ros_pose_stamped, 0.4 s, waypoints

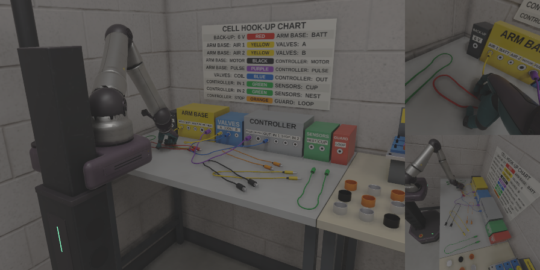R 530 209 -1, -4 34 -94, 99 12 0, 22, tips 17 21 107, 17 73 108, 6 44 74, -10 40 66, -22 39 59. Base. Camera -580 -784 509, 79 54 -29, 56 -83 -4
pose: {position: {x: 0.5302, y: 0.2092, z: -0.0008}, orientation: {x: -0.653, y: -0.737, z: -0.115, w: 0.131}}
gripper: {position: 0.0220}
thumb: {thumb_x: 0.0169, thumb_y: 0.0212, thumb_z: 0.1066}
index: {index_x: 0.0168, index_y: 0.0729, index_z: 0.1079}
middle: {middle_x: 0.0062, middle_y: 0.0436, middle_z: 0.0742}
ring: {ring_x: -0.0099, ring_y: 0.0399, ring_z: 0.0659}
little: {little_x: -0.0216, little_y: 0.0392, little_z: 0.0593}
base: {forward: 0.0000, left: 0.0000, turn_left: 0.000}

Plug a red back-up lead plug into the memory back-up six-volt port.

pose: {position: {x: 0.5298, y: 0.2087, z: -0.0034}, orientation: {x: -0.653, y: -0.737, z: -0.116, w: 0.131}}
gripper: {position: 0.0154}
thumb: {thumb_x: 0.0169, thumb_y: 0.0262, thumb_z: 0.1066}
index: {index_x: 0.0168, index_y: 0.0679, index_z: 0.1079}
middle: {middle_x: 0.0062, middle_y: 0.0439, middle_z: 0.0738}
ring: {ring_x: -0.0099, ring_y: 0.0398, ring_z: 0.0659}
little: {little_x: -0.0211, little_y: 0.0392, little_z: 0.0590}
